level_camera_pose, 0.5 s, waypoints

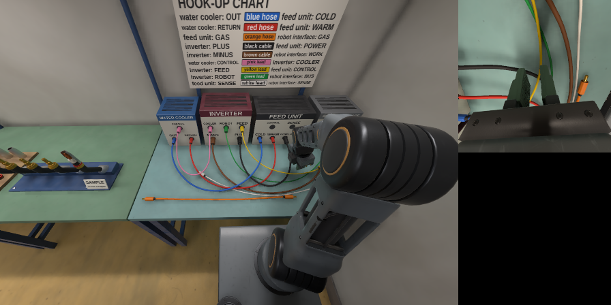R 305 541 393, 25 97 7, 25 1 -97, 19. Base. Camera 628, 0 76 65, 100 0 0
R576635348525597507525501403019 B500500500

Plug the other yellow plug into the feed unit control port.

R580637347524597503509501400019
